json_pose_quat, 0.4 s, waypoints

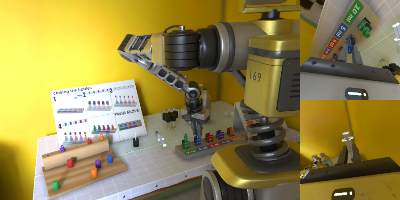R 539 -291 1045, 100 0 -2, 0 -100 0, 15. L 350 79 831, 14 -16 -98, 74 67 -1, 15. Base. Camera -532 367 1293, 94 -9 -31, -11 -99 -4
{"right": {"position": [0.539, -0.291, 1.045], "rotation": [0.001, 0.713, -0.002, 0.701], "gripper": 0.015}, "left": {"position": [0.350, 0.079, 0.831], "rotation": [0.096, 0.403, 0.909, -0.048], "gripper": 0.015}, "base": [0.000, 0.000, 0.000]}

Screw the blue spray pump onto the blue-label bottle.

{"right": {"position": [0.538, -0.291, 1.045], "gripper": 0.000}, "left": {"rotation": [0.095, 0.400, 0.910, -0.047], "gripper": 0.030}}
